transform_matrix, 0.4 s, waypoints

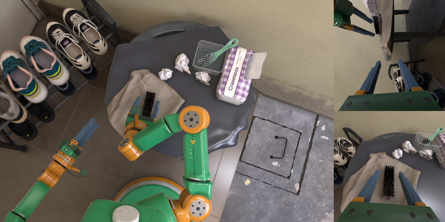R 418 -188 515, 62 -46 -63, -60 -80 1, 57. L 437 17 467, 51 -84 -19, -10 16 -98, 50. Camera 165 -143 1475, 20 -9 -98, -42 -91 0
right matrix: 0.510 -0.596 0.620 0.418 -0.374 -0.803 -0.465 -0.188 0.775 0.005 -0.632 0.515; gripper: 0.057
left matrix: -0.853 -0.100 0.512 0.437 -0.521 0.156 -0.839 0.017 0.004 -0.983 -0.185 0.467; gripper: 0.050

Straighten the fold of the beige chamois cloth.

right matrix: 0.513 -0.685 0.517 0.536 -0.479 -0.728 -0.490 -0.235 0.712 0.004 -0.702 0.522; gripper: 0.066
left matrix: -0.853 -0.100 0.512 0.436 -0.522 0.157 -0.839 0.017 0.004 -0.983 -0.186 0.466
